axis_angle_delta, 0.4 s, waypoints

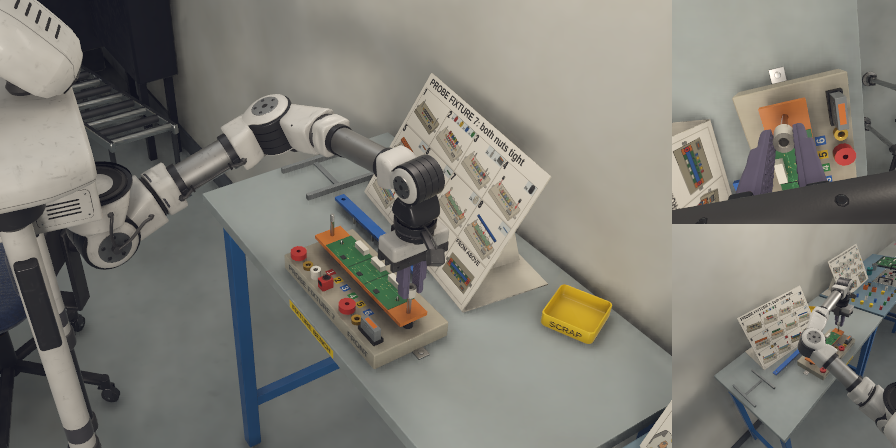R 703 -295 124, 0 0 -100, -99 -17 0, 19. Base. Camera 178 -1259 1097, 30 74 -61, 93 -37 0

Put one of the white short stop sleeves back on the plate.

position: 0.0 0.0 -3.7; rotation: -0.99 0.09 0.12 0.2; gripper: 0.0
